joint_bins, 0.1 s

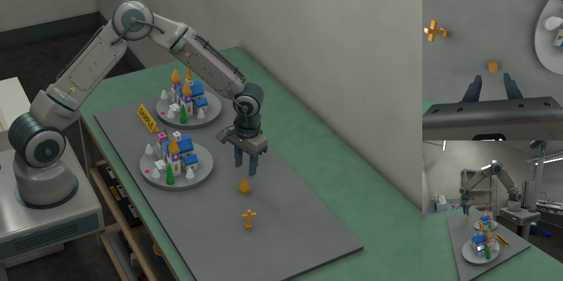R joints -10 44 -37 97 33 51 -58, 586 -133 925, -1 0 -100, -30 95 0, 43. Torso joints 543. Base. Camera -89 -1307 2052, 35 71 -61, 90 -44 0

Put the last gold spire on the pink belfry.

129 129 129 128 129 127 128 99 128 128 128 128
